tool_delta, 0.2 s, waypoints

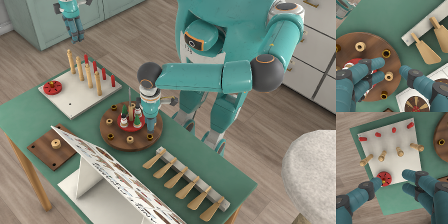R -301 733 997, 0 100 -1, 56 0 -83, 30, tips 0 -24 146, 12 23 147, -12 23 146. L -19 861 705, 1 100 8, 4 8 -100, 21, tips 0 20 145, 12 -19 147, -12 -19 147. Base. Camera 976, 3 75 66, 100 -4 0

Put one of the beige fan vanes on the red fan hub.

R500500500500500500499t500501500i500500500m500500500 L521528521501500451501t500500500m500499500 B500500500
